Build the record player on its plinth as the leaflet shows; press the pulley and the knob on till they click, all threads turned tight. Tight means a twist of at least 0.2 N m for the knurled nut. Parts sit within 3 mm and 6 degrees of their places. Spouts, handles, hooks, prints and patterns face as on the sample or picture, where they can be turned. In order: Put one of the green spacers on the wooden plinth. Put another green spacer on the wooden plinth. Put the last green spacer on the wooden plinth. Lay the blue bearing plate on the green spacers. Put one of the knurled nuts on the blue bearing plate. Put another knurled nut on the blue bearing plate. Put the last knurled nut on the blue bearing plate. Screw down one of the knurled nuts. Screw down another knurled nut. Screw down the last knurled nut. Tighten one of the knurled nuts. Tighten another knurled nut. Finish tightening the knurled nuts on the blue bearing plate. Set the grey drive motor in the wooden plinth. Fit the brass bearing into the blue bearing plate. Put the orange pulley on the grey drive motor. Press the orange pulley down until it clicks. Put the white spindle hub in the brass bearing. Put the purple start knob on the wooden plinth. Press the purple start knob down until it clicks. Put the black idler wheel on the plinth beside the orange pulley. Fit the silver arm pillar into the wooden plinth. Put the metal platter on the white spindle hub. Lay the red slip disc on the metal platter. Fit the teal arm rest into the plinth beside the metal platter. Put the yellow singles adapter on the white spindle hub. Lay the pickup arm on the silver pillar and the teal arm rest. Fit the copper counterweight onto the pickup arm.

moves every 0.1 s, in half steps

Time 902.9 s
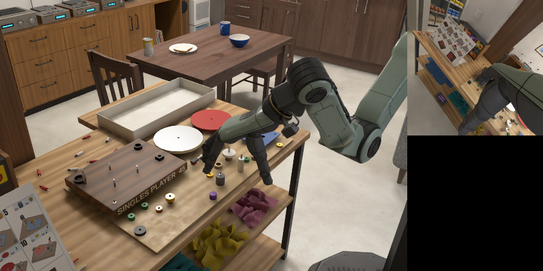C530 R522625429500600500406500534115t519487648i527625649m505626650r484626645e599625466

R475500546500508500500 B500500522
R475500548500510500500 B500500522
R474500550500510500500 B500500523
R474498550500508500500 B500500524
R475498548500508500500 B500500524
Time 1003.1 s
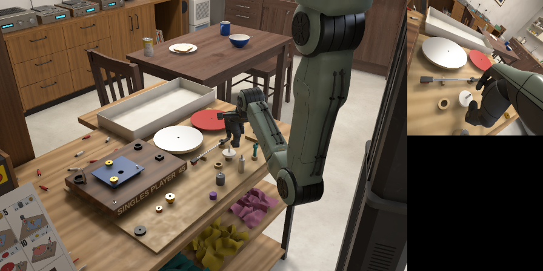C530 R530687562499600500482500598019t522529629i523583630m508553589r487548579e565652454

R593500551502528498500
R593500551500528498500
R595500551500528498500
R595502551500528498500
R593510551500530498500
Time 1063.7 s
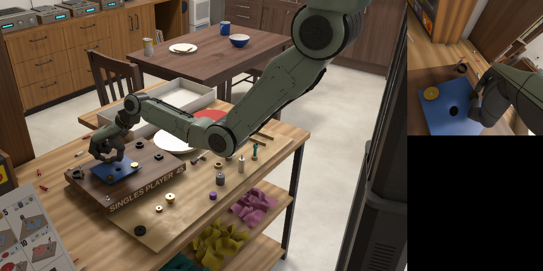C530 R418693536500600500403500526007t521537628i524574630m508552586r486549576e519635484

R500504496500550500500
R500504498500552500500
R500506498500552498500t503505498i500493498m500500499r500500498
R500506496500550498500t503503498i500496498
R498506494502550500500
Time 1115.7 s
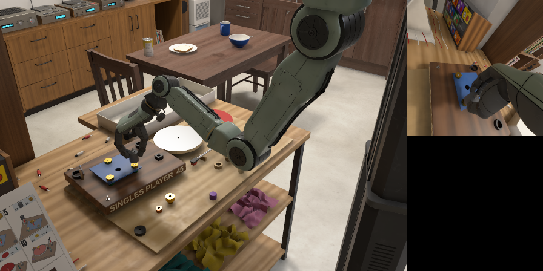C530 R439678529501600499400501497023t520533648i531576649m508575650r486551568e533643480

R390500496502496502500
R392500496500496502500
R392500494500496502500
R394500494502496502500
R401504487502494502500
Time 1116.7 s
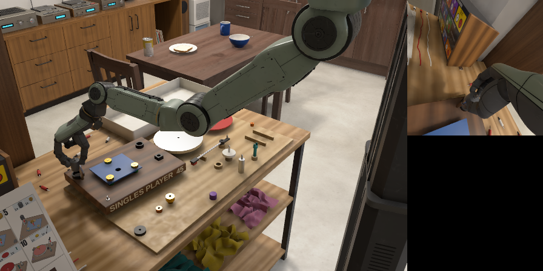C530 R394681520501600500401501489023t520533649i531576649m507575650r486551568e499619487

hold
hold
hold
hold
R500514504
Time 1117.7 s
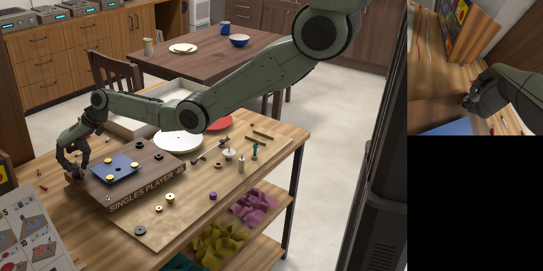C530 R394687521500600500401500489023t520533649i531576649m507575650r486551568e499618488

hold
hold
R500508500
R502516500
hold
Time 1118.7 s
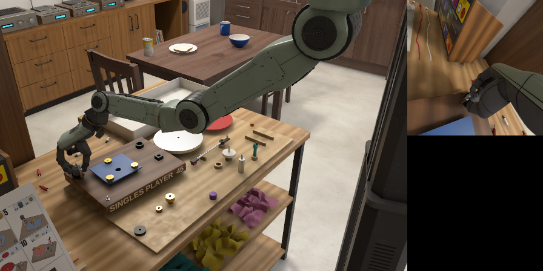C530 R394689521500600500401500489023t520533649i531576650m507575650r486551568e498618489

Rt500499500i500501500m500501500
hold
Rm500501500
Rt500499500i500501500
R500496500t500497500i500503500m500503500
R502472500t500493500i500508500m500509500r500499503
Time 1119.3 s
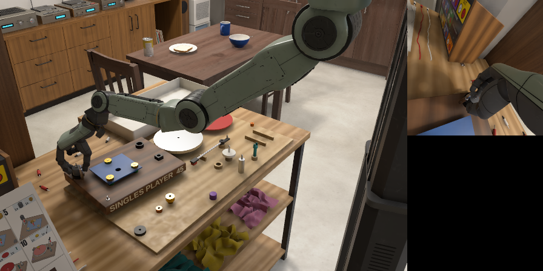C530 R394689521500600500401500488029t520530649i531579650m507577650r486551568e498618489

R508450499t500491500i500511500m500513500r500498507
R527450494t500492500i500511500m500512500r500497508
R547462487i500506500r500499507
R555468484m501502500r500500505
R567478483r500500503
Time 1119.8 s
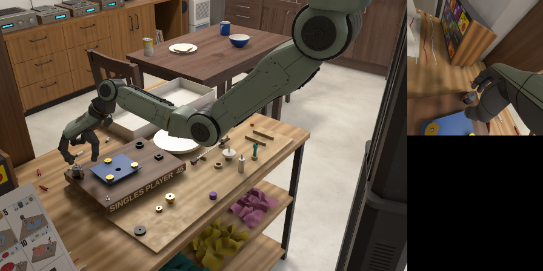C530 R403677519499600501401499488052t520521649i531591650m508592650r486549578e507627485

R582490480
R594498477498500498500
R600500475
R604502473
R604502475
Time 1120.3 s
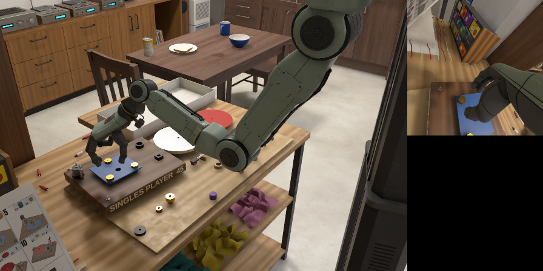C530 R429675513499600500401499489052t520520649i531591650m508592650r486548579e528642476

R604504475
R604506473
R602514473
R600526475
R594542477
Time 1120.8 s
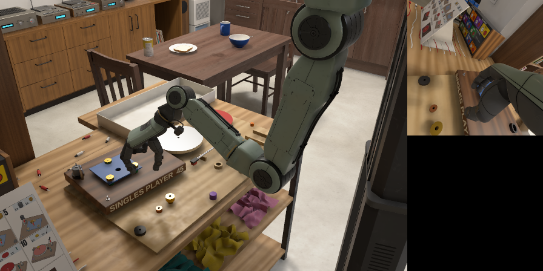C530 R457678506499600500401499489052t520520649i531591650m508592650r486548579e551650464

R586556478
R569558483
R547548487500502498500
R527530492
R510512499
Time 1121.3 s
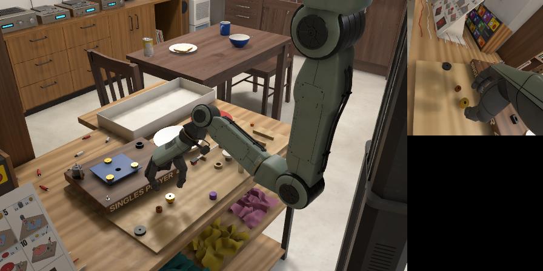C530 R474691502500600500401500490052t520520649i531591650m508592650r486548579e565652452

hold
R500500500
Rt499501500
R500510498t499504500i500497500m500496500
R502526496t500506500i500496500m500495500
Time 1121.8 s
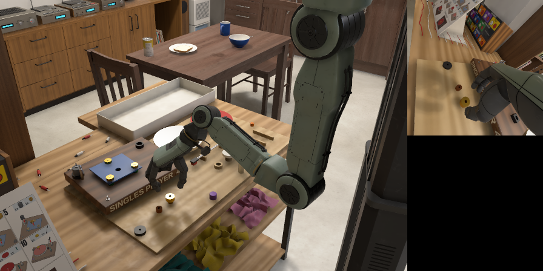C530 R474692502500600500401500489050t519521649i531591650m508591650r486548579e565652452

R502534496t500505500i500496500m500495500
R502534496t500505500i500496500m500495500
R502530498t500504500i500496500m500495500
R502526500t500504500i500496500m500495500
R500518500t500504500i500496500m500495500
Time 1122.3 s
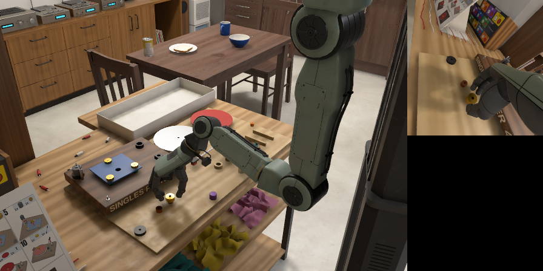C530 R475701501500600500401500489035t520529649i531584650m508582650r486548579e566652451

Rt500505500i500496500m500495500
Rt500505500i500496500m500495500
Rt500505500i500496500m500495500
Rt500505500i500496501m500494500
Rt500500499i500496500m500500499
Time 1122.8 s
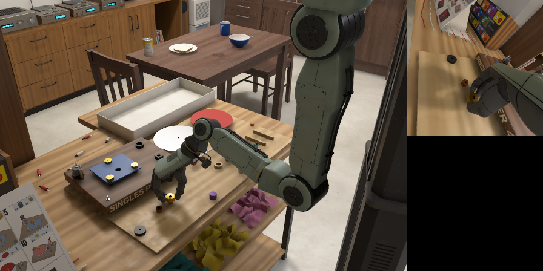C530 R475702501500600500401500489024t520534649i531578650m508576651r486548579e567652451

Ri500495500
Ri500494499
Rt500506499i499498499m500497499
Rt501513498i499498499m499494499r500500497
Rt501516497i499497499m499493499r500500496
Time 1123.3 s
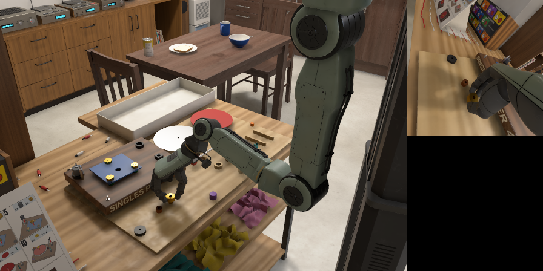C530 R475702501500600500401500489021t520534648i531575650m508576650r486548579e567652451

R490486505t501513497i499495499m500494498
R473468514t501512497i499493498m500493497r500500497
R456448523t501513497m500492497r500500497
R444436530t500512497m500493497r500500497
R429434535t501514496m500492497r500501497
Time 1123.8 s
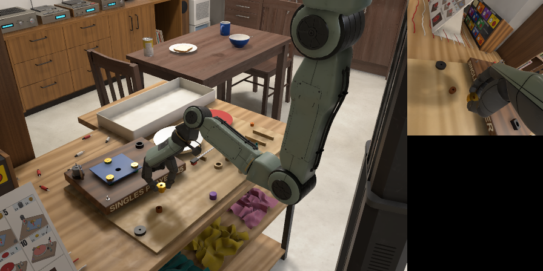C530 R466691506500600500401500490020t520536649i531575650m508575650r487548573e558651458

R421444539t501516495i498492497r500501497
R417458542t501518494i498491497m499491496r500501497
R413474544r500501497
R409486546r500501498
R409494546r500502499
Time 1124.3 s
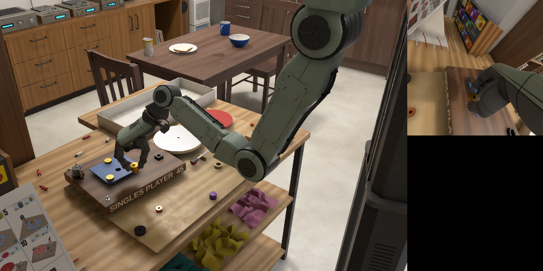C530 R442681517501600500401501489019t520536648i531574650m507575649r486550568e536645474

R423498539
R442498530
R467498518
R490500505
R500502500
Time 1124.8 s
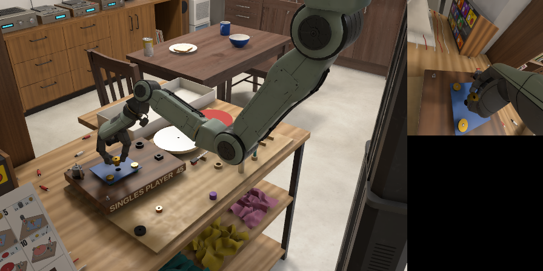C530 R428681524501600500401501489019t520536648i531574650m507575649r486552568e525639482

hold
hold
R502508502
R504522502500498502500
R504526502
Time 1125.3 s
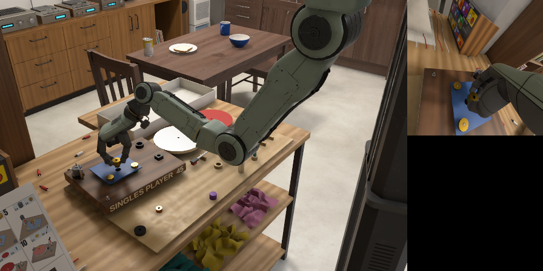C530 R428683524500600500401500489019t520536648i531574650m507575649r486552568e526639482

R502522500500500500500
R500514500
hold
hold
hold
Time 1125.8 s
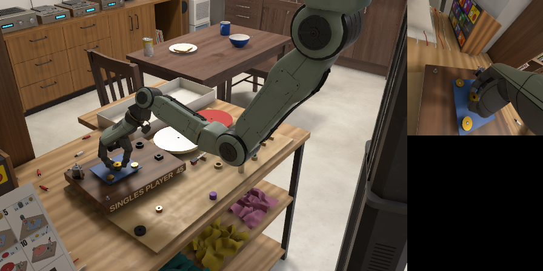C530 R429687525500600500401500489019t520536648i531574650m507575649r486552568e526639481

R500506500
R498514498
R498512498
hold
hold
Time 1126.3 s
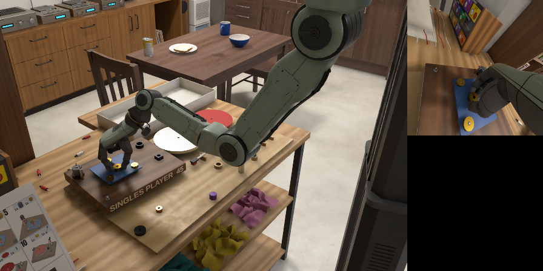C530 R428689524500600500401500489019t519536648i531574650m507575649r486552568e526639481

Rt500509498i499496499m500495498
R500500500t500499500i500499500m500499500
Ri500501500m500501500
hold
R502500500t500500499i500501500m500501500
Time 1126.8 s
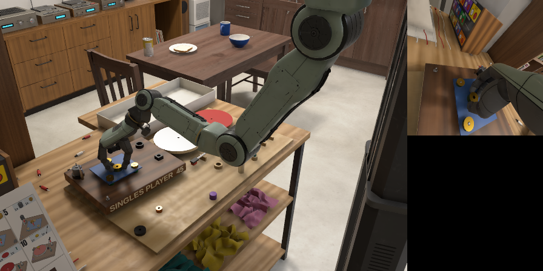C530 R428689524500600500401500489022t519534648i531576650m507576650r486552568e526639481

R502496500t500499500i500501500m500501500
R504474502500502500500t500495500i500505500m500505500r500500501
R511456511500504500500t500492501i499509500m500509500r500498505
R538466533500510500500t500495501i499507500m501507500r500497508
R566486555500518500500t500498500i500503500m501503500r500497508
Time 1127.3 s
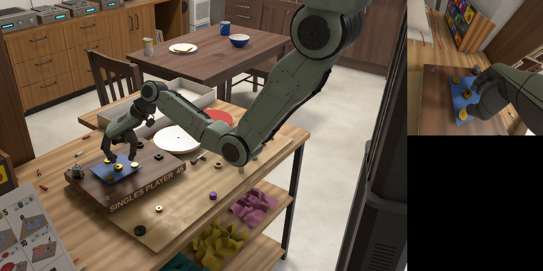C530 R434682529500600500400500495038t519528649i530585650m508585650r487549574e528640482

R578496566500522500500r500499506
R580500566500522500500
R580500566500522498500r500500502
R580502566500522498500
R578500566500522498500
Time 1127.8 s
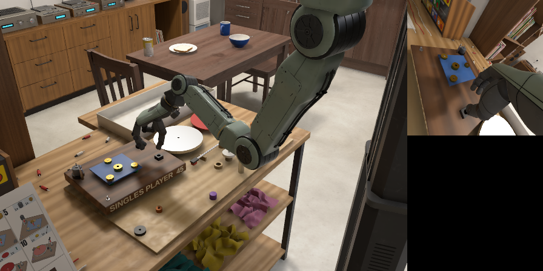C530 R457682548499600500401499516037t519528648i531584650m508585650r487548579e539644483

R580502566500522498500
R580500566500522500500
R580500566500522500500
R578500566502522498500
R578500566502522498500
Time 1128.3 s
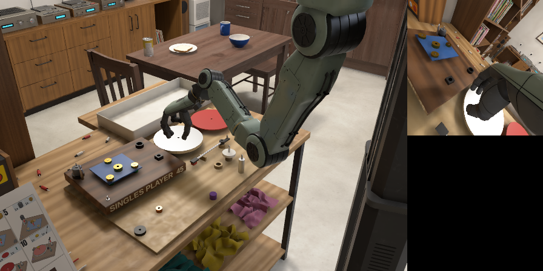C530 R479682567499600500407499537037t519528648i531584650m508585650r487548579e547644486

R580500566500522498500
R580500566500522498500
R578500566500522498500
R578498566500522500500
R578500566502522500500
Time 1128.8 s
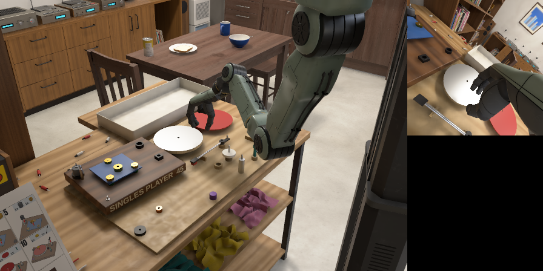C530 R501682585499600499417500556037t519528648i531584650m508585650r487548579e553643492

R580500566502522498500
R580498566500522498500
R578500564500522498500
R578500566502522498500
R580500566502522498500
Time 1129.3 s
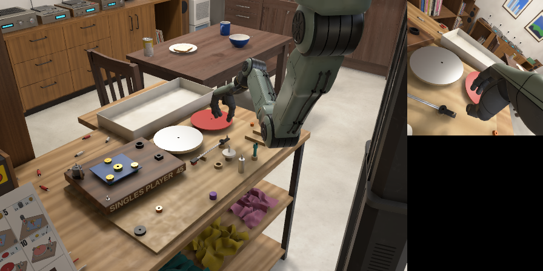C530 R523682604500600500431500572037t519528648i531584650m508585650r487548579e558639501

R580498566502522500500
R578500566502522500500
R578510564500522498500
R576520562500522498500
R570534559502520498500
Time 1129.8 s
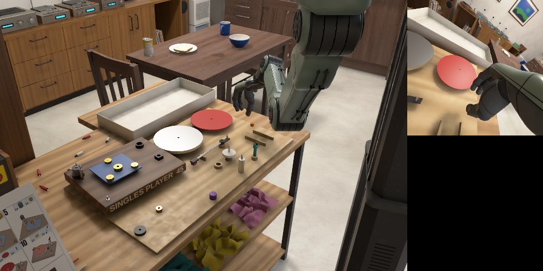C530 R544685622500600499448500585037t519528648i531584650m508585650r487548579e564632512

R564544553502518500500
R549542540502514500500
R532534526502510498500
R513520513
hold
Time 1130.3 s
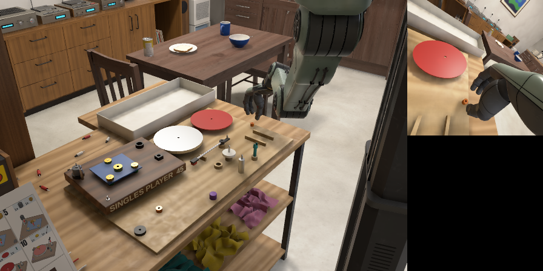C530 R554694630500600499456500590037t519528648i531584650m508585650r487548579e568625520

hold
hold
R498516500t500501500i500498500m500498500
R496532498t500504500i500495500m500495500
R496536498i500495500m500495500
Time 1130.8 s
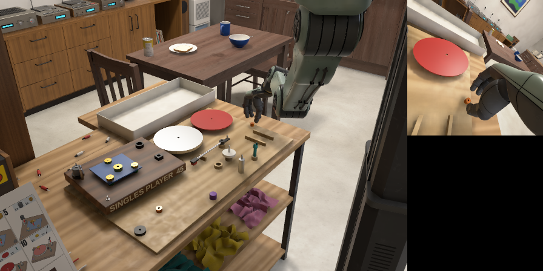C530 R554698630500600500456500590032t519530648i531581650m508581650r487548579e568625521

R498532498t500504500i500495500m500495500
R498528498t500503500i500495500m500495500
R500522498t500503500i500495500m500495500
R500512500t500503500i500495500m500495500
R500504500t500504500i500494500m500495500
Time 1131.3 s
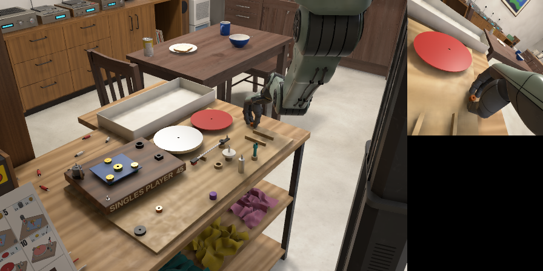C530 R554704630500600500456500590019t520535648i531573650m508573650r487548579e568624522

Ri500494500m500495500
Rt500504500i500494500m500495500
Rt500504500i500494500m500495500
Rt500504500i500494500m500495500
Rt500501500i499495499m500494499
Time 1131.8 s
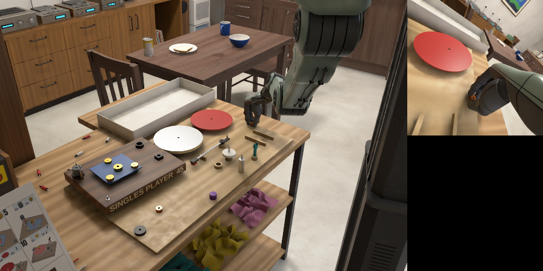C530 R554704630500600500456500590007t520539649i532565651m508566650r487548579e568624522

Rt500502499i499498499m500499499
Rt501508498i499497498m500498498r500500498
Rt501514496i499495498m499497498r500500496
R498496498m499495498
R485480489500496500500t502512497i498493498m499494498r500500496
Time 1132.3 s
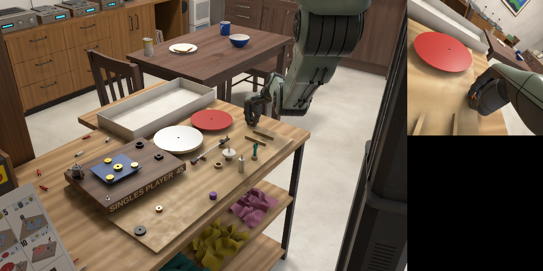C530 R553703629500600500455500590004t519542648i531565650m508566650r487548576e568624522

R467458480500492500500m500494497r500500497
R456440471500490500500r500500497
R448432464500488500500r500501497
R443428462500484500500
R437428459498484500500r500501497
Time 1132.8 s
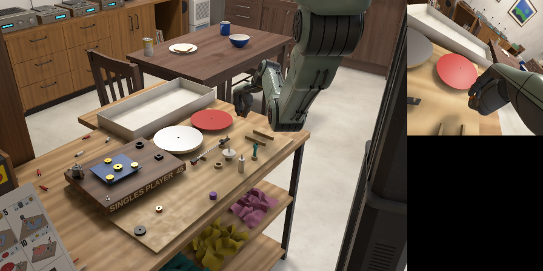C530 R540686620500600501445499584004t519541648i531564650m508565649r487549571e564632512

R429436453498482500500
R423448448498480502500r500501498
R418464444498478502500
R412478444498478500500r500502499
R410490441498478500500
